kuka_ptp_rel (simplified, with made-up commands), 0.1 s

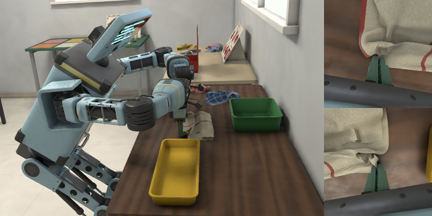R joints 129 30 -91 105 94 -89 73, 499 -100 21, 0 1 -100, 4 -100 -1, 2. L joints 133 30 -96 104 96 -87 71, 502 110 19, 0 1 -100, -4 -100 -1, 3. Torso joints 272. Base. Camera 609 -1431 645, -13 93 -35, 99 12 -6

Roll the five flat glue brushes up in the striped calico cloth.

R: PTP_REL {A1 0.66, A2 -0.13, A3 0.76, A4 -0.49, A5 0.86, A6 -0.92, A7 -2.03}
R: GRIP(3.0)
L: PTP_REL {A1 0.35, A2 -0.04, A3 0.72, A4 -0.56, A5 0.71, A6 -0.65, A7 -2.17}
L: GRIP(3.3)
